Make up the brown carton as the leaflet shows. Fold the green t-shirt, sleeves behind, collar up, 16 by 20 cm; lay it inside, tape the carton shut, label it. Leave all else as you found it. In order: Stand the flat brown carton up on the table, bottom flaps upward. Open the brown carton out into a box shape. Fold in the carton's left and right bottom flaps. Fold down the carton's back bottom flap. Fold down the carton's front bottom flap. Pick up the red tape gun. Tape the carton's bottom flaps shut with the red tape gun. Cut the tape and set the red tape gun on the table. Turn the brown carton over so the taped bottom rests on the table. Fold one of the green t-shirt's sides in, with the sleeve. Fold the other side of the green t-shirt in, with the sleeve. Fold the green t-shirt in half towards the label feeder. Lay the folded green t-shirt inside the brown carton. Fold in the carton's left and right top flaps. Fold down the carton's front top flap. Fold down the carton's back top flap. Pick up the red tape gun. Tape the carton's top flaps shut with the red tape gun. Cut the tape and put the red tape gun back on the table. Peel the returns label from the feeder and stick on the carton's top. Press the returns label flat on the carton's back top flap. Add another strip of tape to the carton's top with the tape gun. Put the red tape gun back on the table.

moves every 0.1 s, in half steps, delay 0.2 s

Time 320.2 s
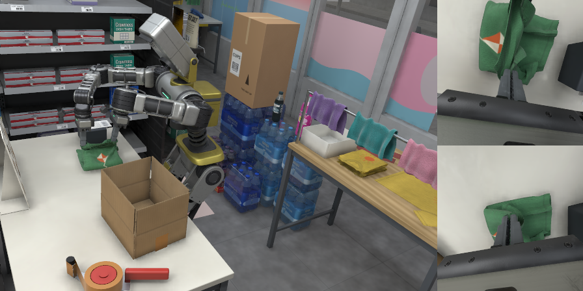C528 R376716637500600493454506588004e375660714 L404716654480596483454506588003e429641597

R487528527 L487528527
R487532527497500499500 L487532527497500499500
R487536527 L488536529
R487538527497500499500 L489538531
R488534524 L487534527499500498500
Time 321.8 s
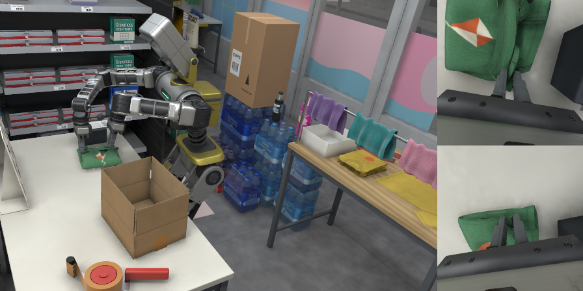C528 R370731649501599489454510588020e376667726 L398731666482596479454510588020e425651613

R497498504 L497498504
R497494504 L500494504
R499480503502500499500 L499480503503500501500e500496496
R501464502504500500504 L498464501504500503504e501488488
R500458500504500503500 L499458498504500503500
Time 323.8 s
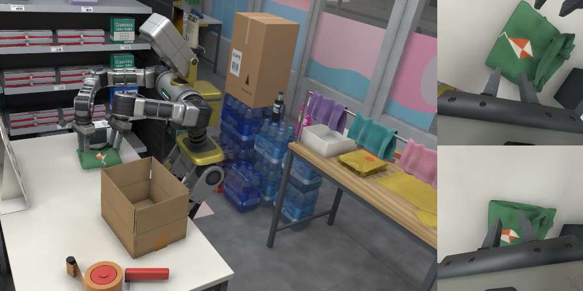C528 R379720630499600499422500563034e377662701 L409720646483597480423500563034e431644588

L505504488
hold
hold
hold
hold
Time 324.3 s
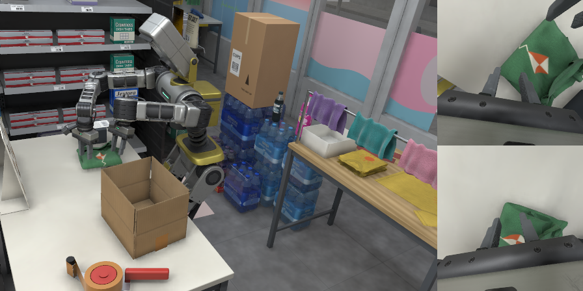C528 R382722624499600499415500553037e378662697 L412722640486597478416500554037e432645585

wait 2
R504512498503500505500 L501510497503500505500
R507522496507500510503 L504522494508500512503
R510526493511502512500 L504526491509500513500
R508524494511502512500 L504524494508500512500
R504526498 L504524498505500506500
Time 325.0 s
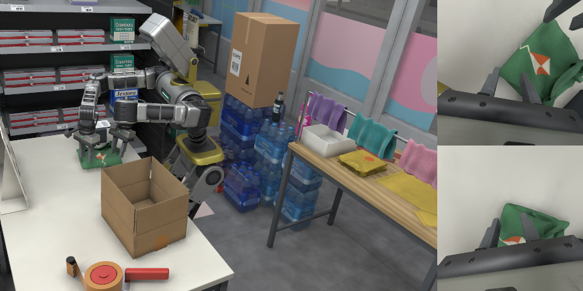C528 R384726624493600504416492554040e379663693 L412726639479596482416492554040e434646582

R502528499 L502524499
R500528500 L500524500
R500526500 L500524500
R500516500 L500516500
hold
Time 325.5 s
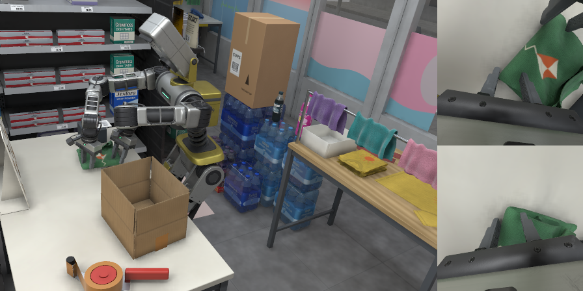C528 R384733623490599506416488554040e380666690 L413733638477596485416488553040e434651581

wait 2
R500502500 L500500500
R498506501 L500502500
R498508501 L500504500
R498508501
R500508500500500500492 L499502498501500502492
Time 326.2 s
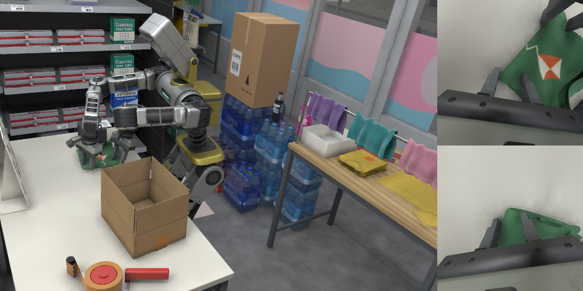C528 R384735623490599506416488553040e380667690 L413734638477596485416488553040e434651581

R500508500
R503508501500500500503 L500504500
L500504500499500498503
R502506499499500498494 L500504500499500498497
R500508500499500498490
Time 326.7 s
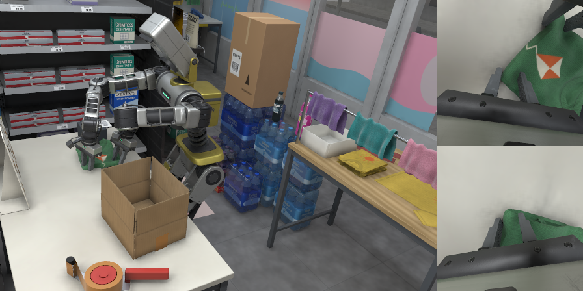C528 R384735623489599506417488554035e381667690 L413734638476596485416487553032e434652581

R501508502499500498495 L499504498
R501508502501498497504
R501508502502500499495 L499504498500498500493
L499506498
R500510500499500498500
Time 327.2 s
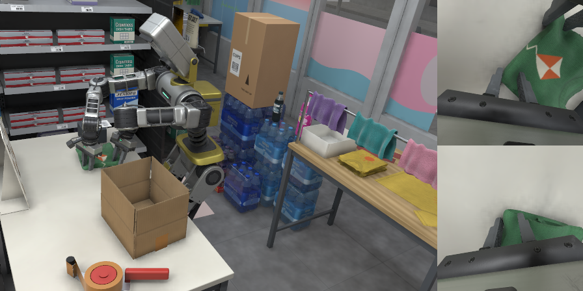C528 R384735623490599506416488553030e381667690 L412734638476596485416487553023e434652581

hold
R501508502499500498494 L501506497499500498496
hold
hold
hold
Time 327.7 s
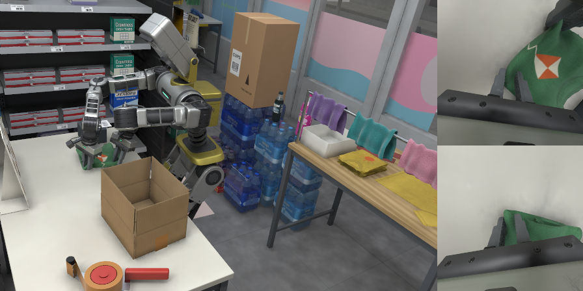C528 R384735623489599506417488554019e380667690 L412734638476596485416487553020e434652581

R502510499499500498494 L502506499499500498493
hold
R500500500500500500500 L500500500500500500500
hold
hold
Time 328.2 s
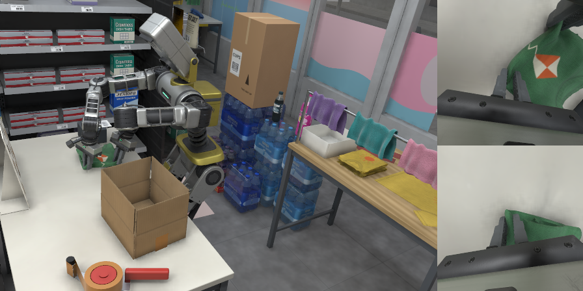C528 R384734623489599506417487554014e380667690 L412734638475596485416487553013e434652581

hold
L500504500499500498503
hold
hold
L500502500500500500497
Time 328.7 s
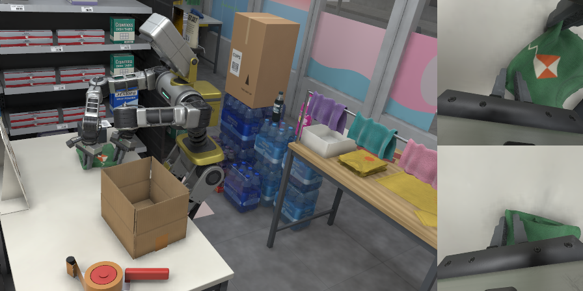C528 R384734623489599506417487554014e380667690 L412734638475596484416487553016e434652582

hold
hold
hold
R500504500500500500495 L502502499502500499494
hold
hold
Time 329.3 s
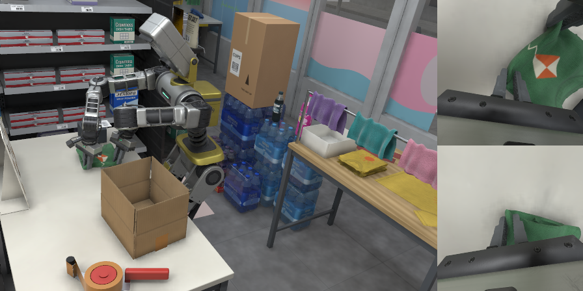C528 R384735623489599506417487554014e380667690 L412734638475596484416487553008e434652581

L500504500
R500504500500500500497 L500504500499500498497
hold
hold
L502504499500500500500
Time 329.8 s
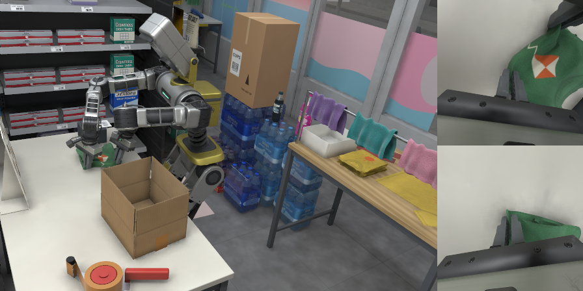C528 R384735623489599506417487554006e380667690 L412734638475596485416487553006e434652581

hold
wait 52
R498502501 L502502499
R498494501e500492500 L502494499e500492500
R499480498e500478500 L502480499e500478500
R499466498e500466500 L500466500e500466500
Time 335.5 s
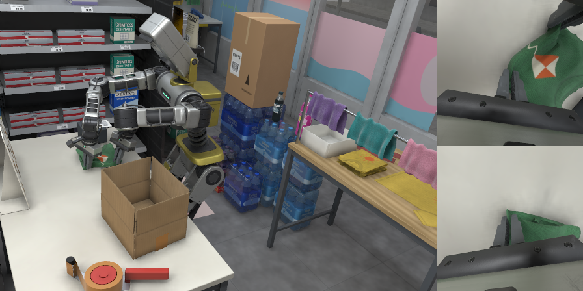C528 R384734623489599506417487554006e380666690 L412734638475596485416487553006e434651581

R500452500e498458501 L500454500e500458500
R498454501e499458503 L500454500e500458500
R497458499e500460500 L503458501e500460500
R499460498e500460500 L500460500e500460500
R500464500e500462500 L500464500e500464500
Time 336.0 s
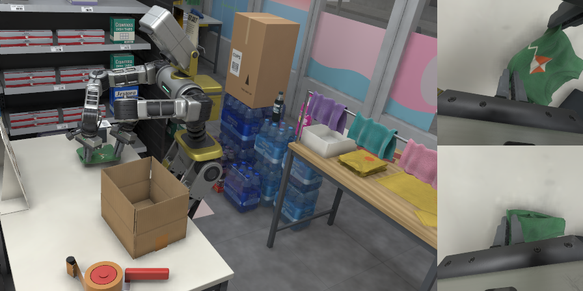C528 R384724623489599506417487554006e380655690 L412723638475596485416487553006e434640581

R500464500e500464500 L500464500e500464500
R498466501e500466500 L500466500e500466500
R500466500e500464500 L501466502e500466500
R500466500e500464500 L501466502e500466500
R499466498e500466500 L502466499e500466500
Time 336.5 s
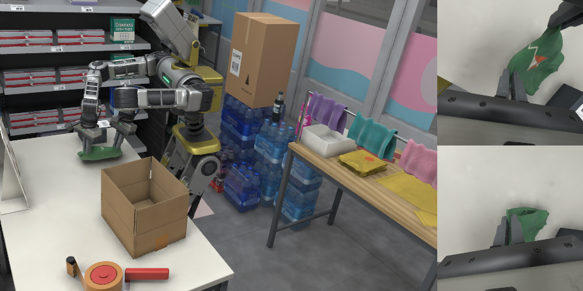C528 R384713623489599506417487554006e380645690 L412713638475596485416487553006e434630581

R499468498e500468500 L502468499e500466500
R500470500e500470500 L500470500e500470500
R498472501e500470500 L501472502e498472501
R498480501e502472499 L501480502e499474503
L500492500
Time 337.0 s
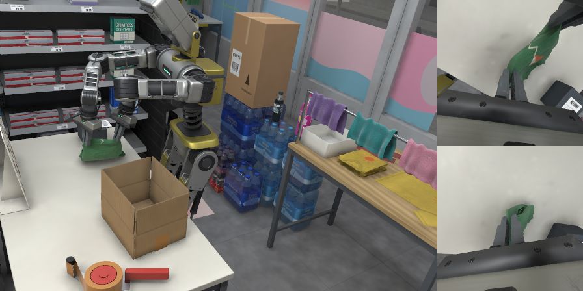C528 R384704623489599506417487554006e380636690 L412704638475596485416487553006e434621581

R500498500
hold
hold
hold
hold
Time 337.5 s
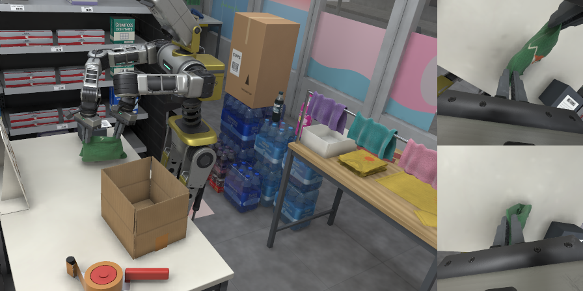C528 R384703623489599506417487554006e380634690 L412702638475596485416487553006e434619581

R500472500498500496500 L502472499501500502500
R500444500497500495500 L504444500504500503500
R502434499497498495500 L504434500504500503500
R502434499497498495500 L504438500502500504500
R500434500497500495500 L503438501503498505500
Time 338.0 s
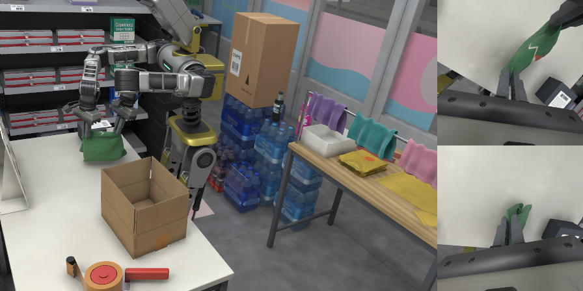C528 R384693623492600504416491554006e379630692 L412692638473595486417484553006e436614579

R500438500497500495500 L503442501504498503500
R502462499 L503464501503500501500
L502488499
hold
R499500498
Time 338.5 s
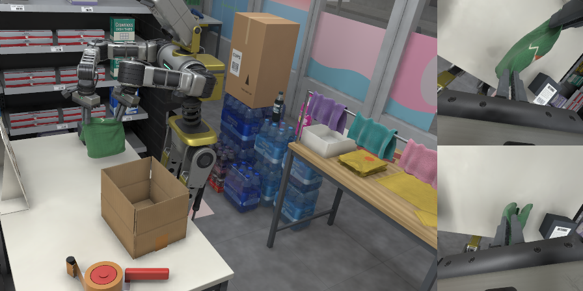C528 R385681623496600503416495554006e378625694 L413681638471595488417481552006e439607576

hold
hold
hold
hold
hold
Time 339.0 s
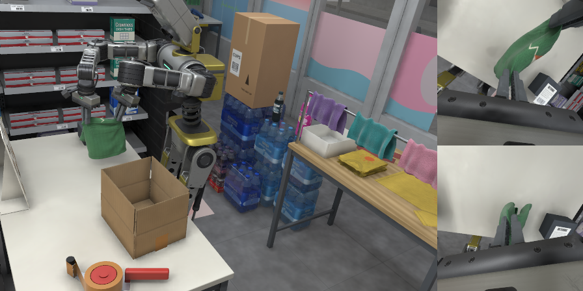C528 R385681623496600503416495554006e378625693 L413681638471595488417481552006e439607576

hold
hold
hold
hold
hold
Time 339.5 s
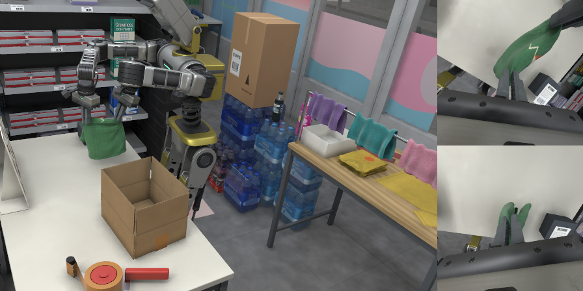C528 R385681623496600503416495554006e378625693 L413681638471595488417481552006e439607576

hold
hold
hold
hold
hold
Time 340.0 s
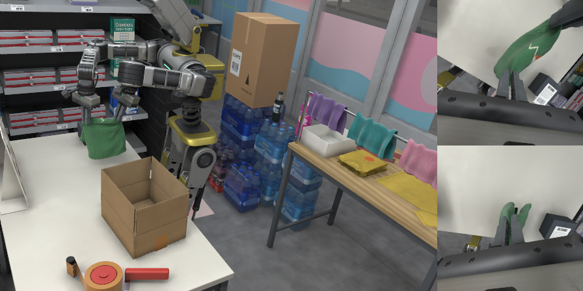C528 R385681623496600503416495554006e378625693 L413681638471595488417481552006e439607576

hold
hold
hold
hold
hold
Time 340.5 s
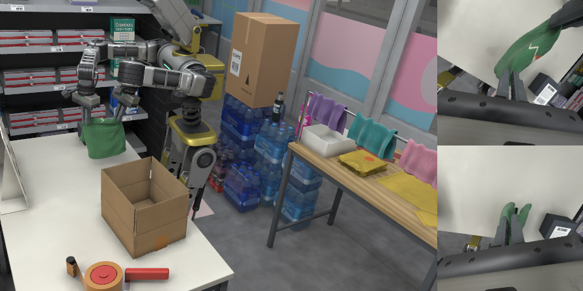C528 R385681623496600503416495554006e378625693 L413681638471595488417481552006e439607576

hold
hold
R500490504500506500500 L504492494500508500500
R499480507499512498500 L507484487502514499500
R498478510499516498500 L509480486502516499500
R499480512499516498500 L507480487501516497500
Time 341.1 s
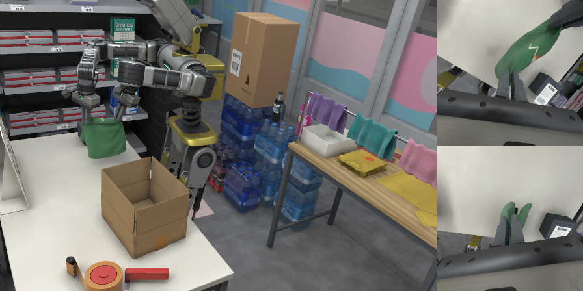C528 R385680624496600503417495556006e378624694 L413680637470595489419481556006e441606574

R499480512499514498500 L507480487501514497500
R500478509500514500500 L506478486501514497500
R501476511500516500500 L505476484500516496500
R502474513499518498500 L507474483500518496500
R503474514497520499500 L507474483500520496500
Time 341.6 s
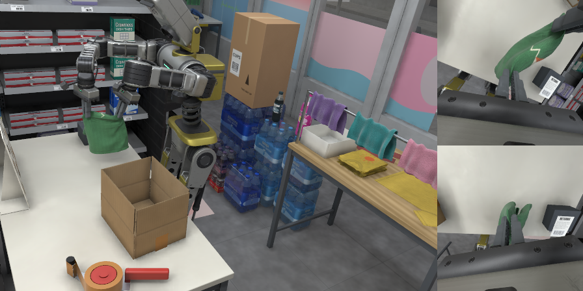C528 R385674626498600502426497568006e377621697 L415674633471596495428482567006e447603567

R503474514497520499500 L506474481498520496500
R505474513499520498500 L503474480499520498500e529486478
R505472513500520500500 L502474481500520496500
R505472513500520500500 L503474480500520496500
R506474512499518498500 L503474480498520496500
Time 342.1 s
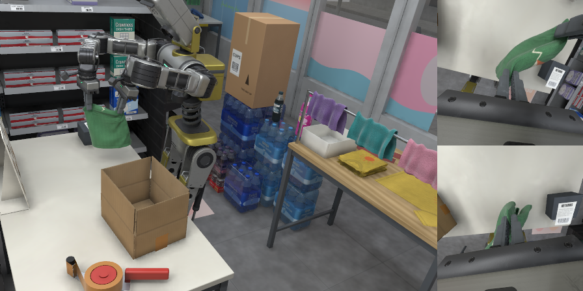C528 R386666630499600501440499580006e376618701 L416667628473596500441484579006e455600561

R508474512499518498500 L502472483498520496500
R509474513500520500500 L500472482500518496500
R509474513500520500500 L498474483500518496500
R509472513499520498500 L498474483498520496500
R511472512499520498500 L498474483496520497500
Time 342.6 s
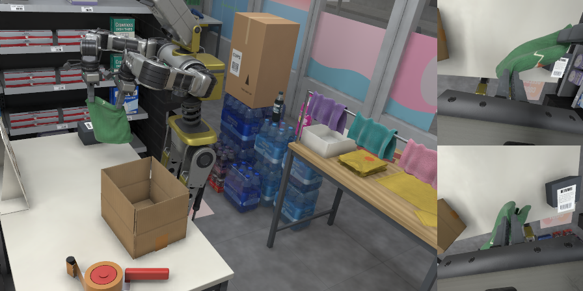C528 R388659634500600500456500590006e376614705 L417659623477597504457486589006e462600556

R513474511498518501500 L496474484498520496500
R514474511498518501500 L495474482498518496500
R513472511499520498500 L496474484498518496500
R513472511499520498500 L494474485498520496500
R516474510500520500500 L493472486496520497500
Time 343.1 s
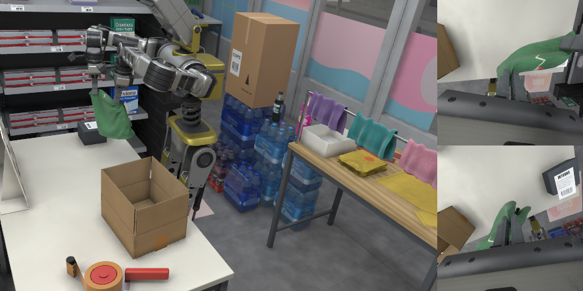C528 R391652637500600498474502596006e376610707 L416652619481598507474488596006e466599554

R516474510500520500500 L493474486496520497500
R518474509500518500500 L494474488498520496500
R517474507500518500500 L492474488498518496500e502488504
R517472507500518500500 L491474487496518497500
R517472507499520498500e507470505 L491474487496520497500
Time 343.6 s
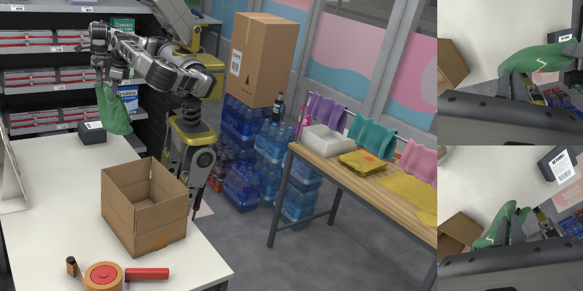C528 R396644639500600496492504600006e377606708 L414644616485598509493490599006e467598554

R519474506499520498500e509464509 L490474489496518497500
R518478504500518500500e509468504 L491476491496516497500
R515480503500514500500 L492478493497516499500
R515480503500514500500 L492480493497514499500
R515480503500514500500 L491480491496514500500
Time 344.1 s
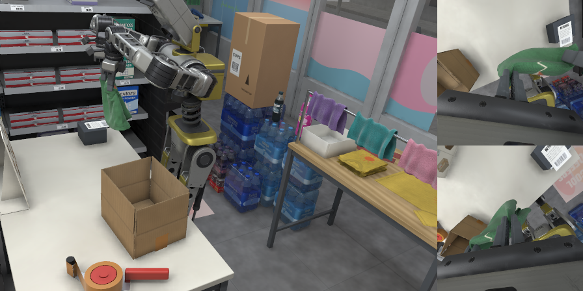C528 R400637640499600495510505599006e379599710 L412637613489599510510491599006e465596556

R517480502500514500500 L489480492495514498500
R517480502500514500500 L490480494496514497500
R510488502500508500500 L494488496497508499500
R505496502 L498496496
hold
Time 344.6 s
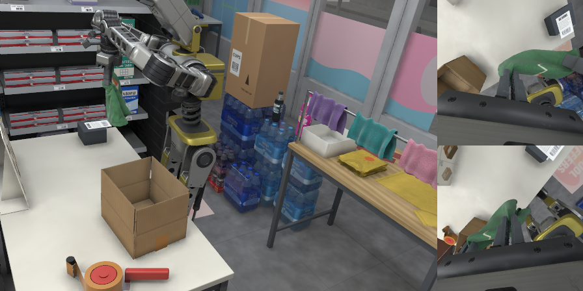C528 R404632640498600494524507597006e381595709 L409632612492599509524493597006e463595558

hold
R501500502
hold
hold
hold
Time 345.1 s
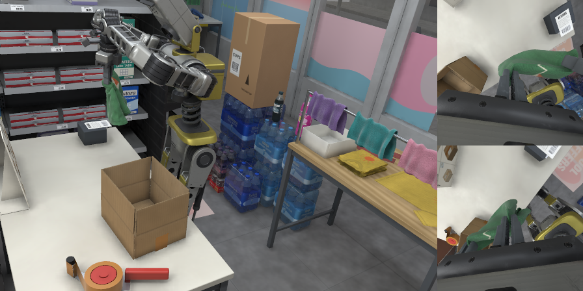C528 R404632640498600494524507597006e381595709 L410631612492599509524493597006e463595558

hold
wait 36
B500500502
B499500514
B498500532
B497500547
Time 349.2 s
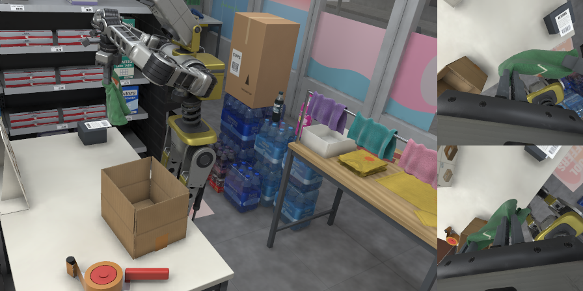C528 R404632640498600494523507597006e380595708 L410631612492599509524493597006e465595557

L501502493 B496500553
R503500501 B496500549
B498500537
L497500499 B499500518
R497502504
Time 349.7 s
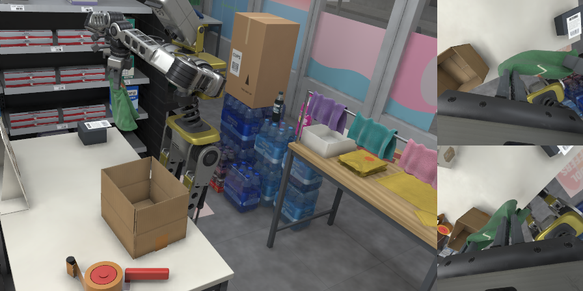C528 R413631627499600493506507600006e377595689 L423632600490599508507493600006e487595556

B500500500
B500500502
B500500505
B500500507
B499500508
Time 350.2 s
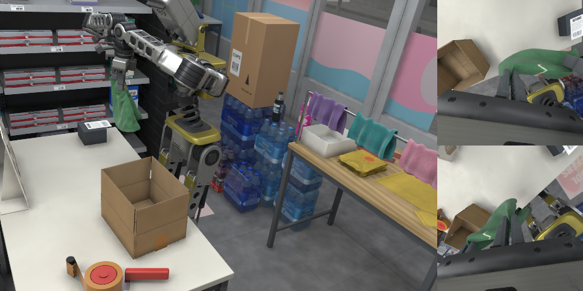C528 R414632626499600493504507600006e377595688 L425631599490599507504493600006e489595556

B499500509
B499500510
B499500512
L498502496 B499500513
B499500514
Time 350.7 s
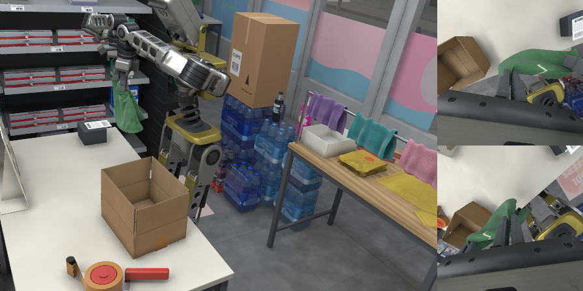C528 R416632623500600493501507600006e377595684 L428631597490599507501493600006e494595557

B499500514
B499500515
B499500516
B499500517
B499500517
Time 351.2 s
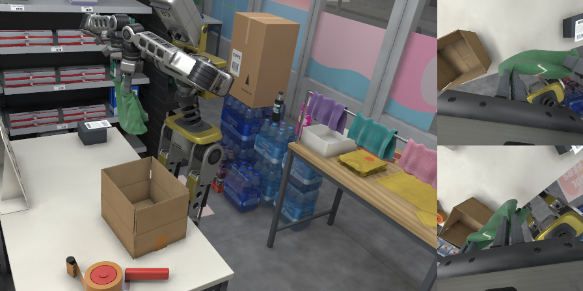C528 R419632620500600493495507600006e377595678 L433631594490599506496493600006e501595558

B499500517
B499500517
B499500517
B499500517
B499500517
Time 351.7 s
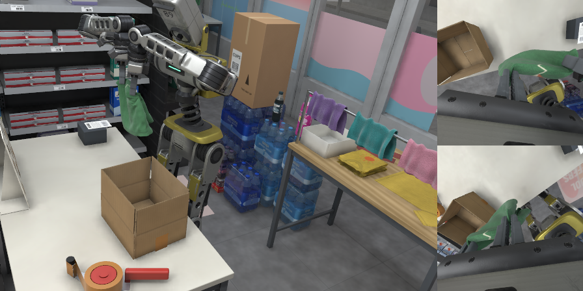C528 R423632616500600493489507599006e377595671 L438632591489599506489493599006e509595559

B499500517
B499500516
B499500515
B499500515
B499500514
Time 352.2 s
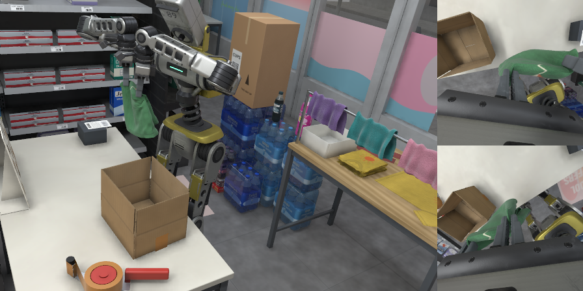C528 R428632612501600493482507598006e378595665 L444632588489599505483493598006e516595561

B499500513
B499500511
B499500510
B499500509
B499500508
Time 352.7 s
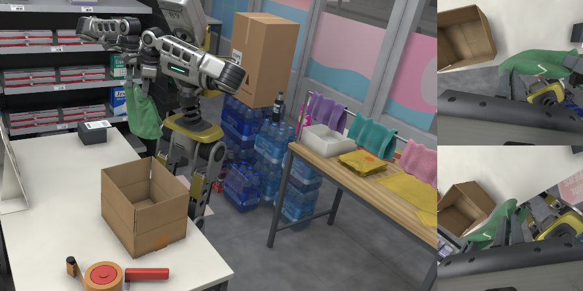C528 R431632610501600493478507597006e379595660 L449632587489599505478493597006e522595563

B500500507
B500500505
B500500504
hold
hold
